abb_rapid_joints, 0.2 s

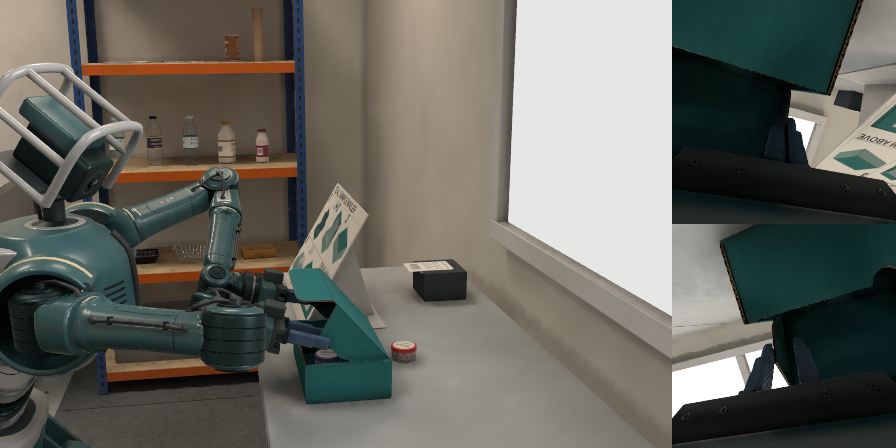R joints 93 31 -105 133 12 -101 109, 482 -93 915, 96 -5 -28, 7 100 5, 26. L joints 109 29 -122 132 -165 94 -57, 499 107 921, 97 5 -23, -6 100 -6, 2. Torso joints 254. Base. Camera 315 -1360 1414, 15 96 -22, 99 -15 -1
T_ROB_R: MoveAbsJ [92.8,31.1,-105.1,132.7,11.8,-101.0,108.9], vmax, fine, tool0;
T_ROB_R: g_MoveTo 26.1;
T_ROB_L: MoveAbsJ [109.0,28.6,-122.1,131.8,-164.8,93.9,-56.9], vmax, fine, tool0;
T_ROB_L: g_MoveTo 2.0;
Set_torso [253.6];
Set_base [0.0,0.0,0.0];

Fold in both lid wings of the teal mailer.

T_ROB_R: MoveAbsJ [93.4,33.7,-100.4,137.5,20.6,-101.7,106.6], vmax, fine, tool0;
T_ROB_R: g_MoveTo 26.0;
T_ROB_L: MoveAbsJ [109.1,28.7,-122.0,131.8,-164.2,93.3,-57.3], vmax, fine, tool0;
T_ROB_L: g_MoveTo 0.4;
Set_base [0.2,-0.2,0.0];
